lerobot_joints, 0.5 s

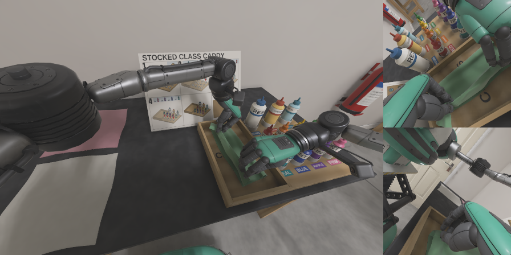R joints 96 98 -96 127 147 -63 -88, 327 -208 64, -3 42 -91, -8 91 42, 0, tips 16 41 123, 22 55 125, 3 54 125, -13 49 122, -28 51 109. L joints 108 -7 -94 60 103 -70 -19, 497 -180 69, -2 30 -95, -8 95 30, 0, tips 13 -41 125, 21 -52 126, 3 -51 126, -13 -47 122, -28 -49 109. Torso joints 173. Base. Head -9 31. Camera 183 -14 400, 71 -13 -69, -15 -99 3
{"right_j1.pos": 95.8, "right_j2.pos": 97.9, "right_j3.pos": -95.9, "right_j4.pos": 126.7, "right_j5.pos": 146.7, "right_j6.pos": -63.1, "right_j7.pos": -88.2, "right_grip.pos": 0, "right_thumb_x.pos": 15.8, "right_thumb_y.pos": 40.8, "right_thumb_z.pos": 123.4, "right_index_x.pos": 22.0, "right_index_y.pos": 54.7, "right_index_z.pos": 125.4, "right_middle_x.pos": 3.3, "right_middle_y.pos": 53.8, "right_middle_z.pos": 124.8, "right_ring_x.pos": -13.0, "right_ring_y.pos": 49.2, "right_ring_z.pos": 122.2, "right_little_x.pos": -27.7, "right_little_y.pos": 50.7, "right_little_z.pos": 109.3, "left_j1.pos": 108.2, "left_j2.pos": -7.4, "left_j3.pos": -94.0, "left_j4.pos": 60.4, "left_j5.pos": 103.4, "left_j6.pos": -70.3, "left_j7.pos": -18.9, "left_grip.pos": 0, "left_thumb_x.pos": 12.9, "left_thumb_y.pos": -40.6, "left_thumb_z.pos": 125.1, "left_index_x.pos": 21.0, "left_index_y.pos": -51.5, "left_index_z.pos": 126.0, "left_middle_x.pos": 3.1, "left_middle_y.pos": -51.4, "left_middle_z.pos": 126.2, "left_ring_x.pos": -12.8, "left_ring_y.pos": -46.7, "left_ring_z.pos": 122.0, "left_little_x.pos": -27.9, "left_little_y.pos": -49.1, "left_little_z.pos": 109.5, "t1.pos": 173.3, "forward.pos": 0.0, "left.pos": 0.0, "turn_left.pos": 0.0, "pan.pos": -8.7, "tilt.pos": 31.5}

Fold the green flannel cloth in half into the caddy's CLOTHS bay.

{"right_j1.pos": 95.9, "right_j2.pos": 97.6, "right_j3.pos": -91.6, "right_j4.pos": 129.5, "right_j5.pos": 134.1, "right_j6.pos": -64.4, "right_j7.pos": -77.4, "right_grip.pos": 0, "right_thumb_x.pos": 16.5, "right_thumb_y.pos": 54.4, "right_thumb_z.pos": 118.2, "right_index_x.pos": 20.1, "right_index_y.pos": 45.6, "right_index_z.pos": 121.9, "right_middle_x.pos": 4.1, "right_middle_y.pos": 50.5, "right_middle_z.pos": 123.5, "right_ring_x.pos": -12.8, "right_ring_y.pos": 48.7, "right_ring_z.pos": 122.0, "right_little_x.pos": -27.6, "right_little_y.pos": 50.6, "right_little_z.pos": 109.3, "left_j1.pos": 105.1, "left_j2.pos": -3.7, "left_j3.pos": -92.7, "left_j4.pos": 65.3, "left_j5.pos": 101.6, "left_j6.pos": -62.7, "left_j7.pos": -18.6, "left_grip.pos": 0, "left_thumb_x.pos": 16.6, "left_thumb_y.pos": -60.8, "left_thumb_z.pos": 117.6, "left_index_x.pos": 19.9, "left_index_y.pos": -38.9, "left_index_z.pos": 121.4, "left_middle_x.pos": 4.2, "left_middle_y.pos": -44.5, "left_middle_z.pos": 122.5, "left_ring_x.pos": -12.8, "left_ring_y.pos": -46.7, "left_ring_z.pos": 122.0, "left_little_x.pos": -27.9, "left_little_y.pos": -49.1, "left_little_z.pos": 109.5, "t1.pos": 173.3, "forward.pos": 0.0, "left.pos": 0.1, "turn_left.pos": 0.0, "pan.pos": -8.7, "tilt.pos": 31.5}
